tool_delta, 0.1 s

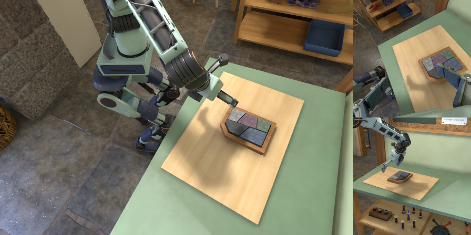R 92 575 453, 35 84 40, 75 1 -67, 138. Base. Camera 731, -6 85 53, 100 7 0

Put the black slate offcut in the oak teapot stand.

done
